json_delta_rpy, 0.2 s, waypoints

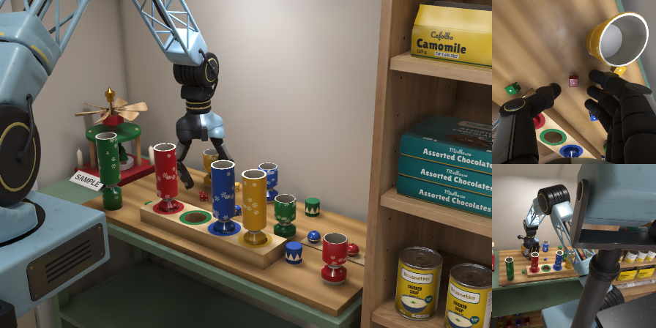R 765 133 76, 1 -2 -100, 71 -70 2, 46, tips 0 -35 176, 30 33 178, 0 34 178, -30 33 178. Camera -440 -733 717, 79 49 -38, 52 -85 -1

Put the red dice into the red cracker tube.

{"arm": {"position": {"x": 1.1, "y": 3.7, "z": -29.7}, "grip": 0.11, "thumb": {"thumb_x": 0.0, "thumb_y": 15.6, "thumb_z": 0.0}, "index": {"index_x": 0.0, "index_y": -15.1, "index_z": 0.0}, "middle": {"middle_x": 0.0, "middle_y": -15.8, "middle_z": 0.0}, "ring": {"ring_x": 0.0, "ring_y": -15.7, "ring_z": 0.0}}}
